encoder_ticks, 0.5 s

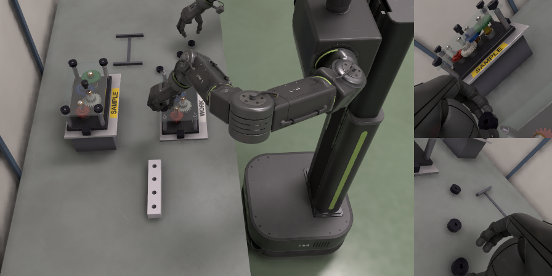R joints 108 85 -127 128 53 -46 47, 441 -311 60, 0 1 -100, 98 18 0, 37, tips 13 14 105, 20 64 106, 6 64 106, -9 34 56, -18 32 50. L joints 110 36 -115 113 61 -65 87, 535 101 133, 0 1 -100, -100 0 0, 19, tips 13 -22 104, 20 -53 105, 5 -54 105, -8 -35 47, -18 -35 43. Torso joints 711. Base. Camera 457 1000 1173, -3 -60 -80, -100 5 0
3280,3013,609,3501,2648,1529,2588,37,13,14,105,20,64,106,6,64,106,-9,34,56,-18,32,50,3296,2457,735,3334,2737,1310,3038,19,13,-22,104,20,-53,105,5,-54,105,-8,-35,47,-18,-35,43,711,0,0,2048

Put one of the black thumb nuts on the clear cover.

3228,2988,591,3487,2554,1564,2667,37,13,15,105,20,64,106,6,64,105,-9,34,55,-18,32,50,3263,2430,730,3323,2699,1267,3141,4,14,-34,101,19,-47,103,5,-48,102,-9,-36,47,-18,-35,43,711,0,0,2048
